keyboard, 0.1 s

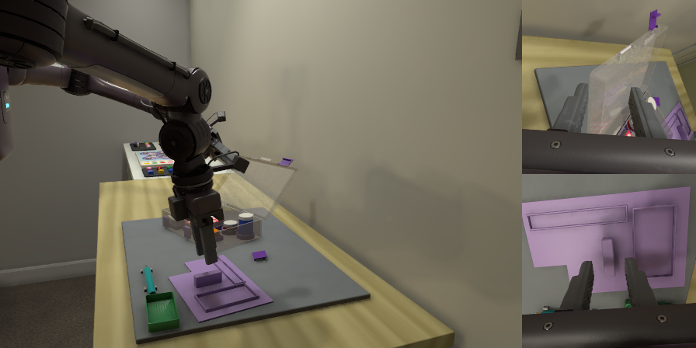R -94 299 685, 13 99 7, 48 0 -88, 32. L -73 227 1134, 72 48 -50, -12 -62 -77, 42. Base. Camera 375, 0 22 97, 100 -1 0

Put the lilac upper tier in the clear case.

R> d1 f11 w2
